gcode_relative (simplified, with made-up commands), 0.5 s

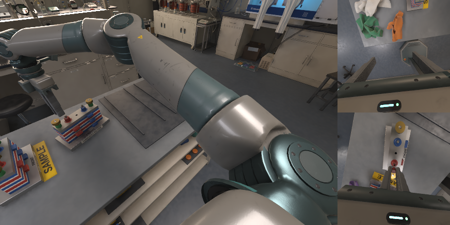R 742 -36 167, 0 0 -100, -96 -28 0, 15. L 385 379 380, -1 -1 -100, 0 -100 1, 128. Base. Head -43 42. Camera 116 -55 570, 54 -51 -68, -69 -73 0

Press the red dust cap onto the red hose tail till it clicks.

T1 G91 G1 X1.6 Y-10.4 Z-7.6 A0.0 B0.0 C0.0 S6.4
